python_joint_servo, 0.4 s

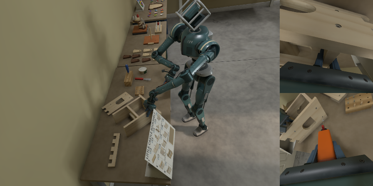R joints 54 9 -93 110 11 -96 -65, 401 54 142, 67 7 -74, -20 -94 -27, 42. L joints 84 23 -120 56 74 -42 -118, 680 241 106, 49 11 -86, -21 98 1, 18. Torso joints 492. Base. Camera 969 1292 1386, -19 -71 -68, -90 40 -17
right.servo_j([0.949, 0.159, -1.625, 1.921, 0.198, -1.679, -1.139])
right.gripper.move(0.042)
left.servo_j([1.472, 0.404, -2.094, 0.977, 1.287, -0.730, -2.054])
left.gripper.move(0.018)
torso.move(0.492)
base.move(0.000, 0.000, 0.000)

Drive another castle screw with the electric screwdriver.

right.servo_j([0.863, -0.072, -1.839, 1.607, -0.060, -1.587, -1.178])
right.gripper.move(0.032)
left.servo_j([1.473, 0.405, -2.092, 0.980, 1.290, -0.729, -2.056])
left.gripper.move(0.000)
